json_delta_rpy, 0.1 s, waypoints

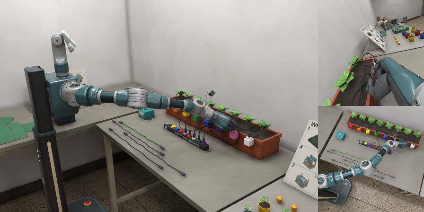R 719 -669 150, 83 -14 -54, -17 -99 0, 3, tips 17 33 106, 18 61 108, 7 43 74, -10 40 66, -22 39 60. Base. Camera -434 -1708 836, 51 78 -35, 83 -56 -4

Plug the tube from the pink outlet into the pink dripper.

{"arm": {"position": {"x": 0.3, "y": -0.4, "z": -1.3}, "rotation": {"roll": -0.8, "pitch": 0.1, "yaw": 0.0}, "grip": 0.00, "thumb": {"thumb_x": 0.0, "thumb_y": 2.8, "thumb_z": -0.1}, "index": {"index_x": 0.3, "index_y": -1.9, "index_z": 0.0}, "middle": {"middle_x": -0.8, "middle_y": 0.8, "middle_z": -0.5}, "ring": {"ring_x": -0.1, "ring_y": -0.2, "ring_z": -0.8}, "little": {"little_x": 0.2, "little_y": 0.0, "little_z": 0.1}}, "base": {"forward": -0.1, "left": -0.1, "turn_left": 0.0}}
